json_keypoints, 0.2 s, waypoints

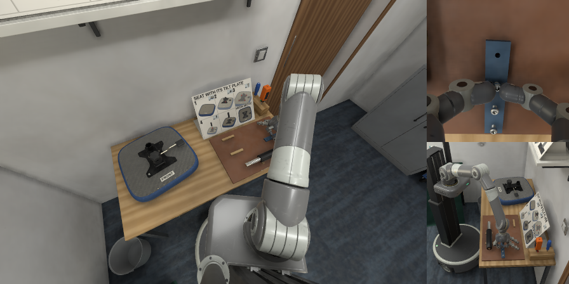R 664 -178 33, 3 2 -100, 86 51 3, 3, tips 0 -15 159, 30 125 157, 0 12 161, -30 121 161. Base. Head 5 57. Camera 9 163 931, 54 5 -84, 9 -100 0
{"arm": {"points": [660.7, -179.7, 153.2, 654.3, -183.6, 32.9, 674.1, -171.9, 33.7], "thumb": [0.0, -14.8, 158.9], "index": [30.3, 124.7, 157.0], "middle": [0.0, 11.5, 161.0], "ring": [-30.3, 120.7, 160.5]}, "base": [0.0, 0.0, 0.000], "head": [0.088, 1.003]}

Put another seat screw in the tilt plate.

{"arm": {"points": [660.7, -179.6, 153.7, 655.4, -182.9, 33.4, 672.9, -172.5, 34.1], "thumb": [0.0, -13.8, 156.9], "index": [30.3, 122.6, 159.0], "middle": [0.0, 8.0, 158.5], "ring": [-30.3, 123.2, 158.1]}}
